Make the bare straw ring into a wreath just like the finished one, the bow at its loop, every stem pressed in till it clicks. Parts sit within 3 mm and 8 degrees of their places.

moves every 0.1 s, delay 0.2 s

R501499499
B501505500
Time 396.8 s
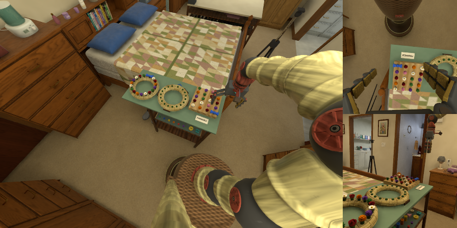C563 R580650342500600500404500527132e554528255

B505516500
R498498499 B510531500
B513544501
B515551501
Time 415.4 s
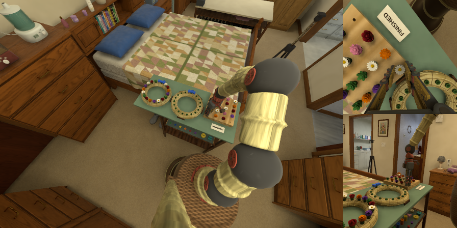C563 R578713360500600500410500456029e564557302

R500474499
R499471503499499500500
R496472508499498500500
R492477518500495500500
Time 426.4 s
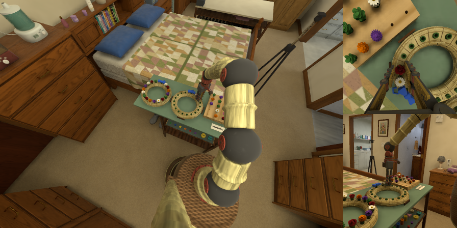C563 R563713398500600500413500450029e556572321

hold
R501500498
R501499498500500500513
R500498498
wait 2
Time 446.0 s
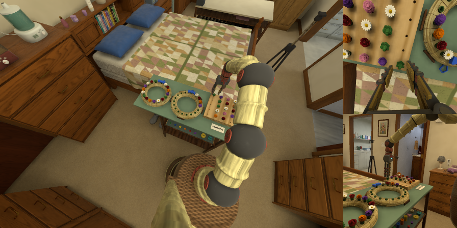C563 R599706407500600500401500516042e574578322

hold
R500508499
R500517499
R500520498
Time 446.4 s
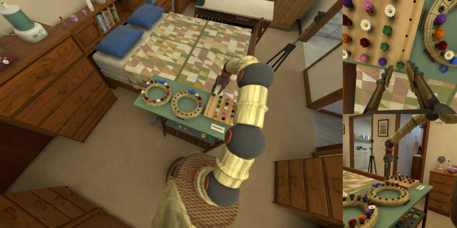C563 R599707407500600500401500516042e574579323

R501515499
R501507499
R500501498
hold
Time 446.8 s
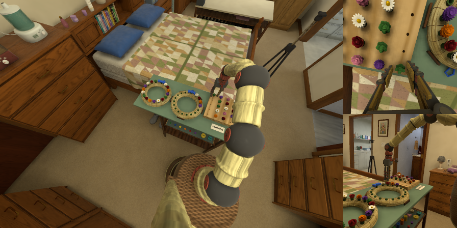C563 R599715407500600500401500516042e574583325

R500498498500500500483
hold
hold
hold
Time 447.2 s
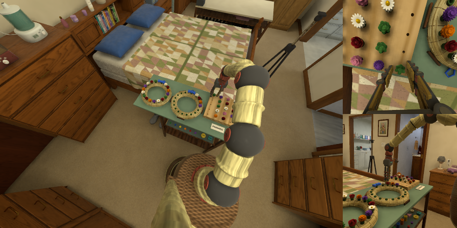C563 R599714407500600500401500516042e574583325

hold
hold
hold
hold
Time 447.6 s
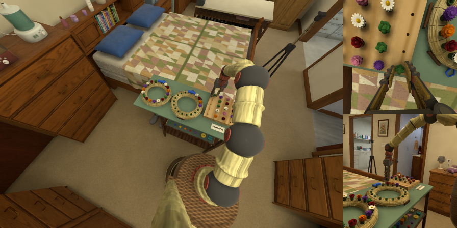C563 R599714407500600500401500516029e574583325

R500498499500500500494
R500494499
R501488499
R501479499
R500473498
R496470495
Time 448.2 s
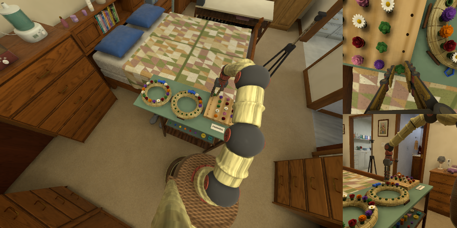C563 R599712407500600500401500516029e574580323

R492472490
R484476483
R475482476
R467489468
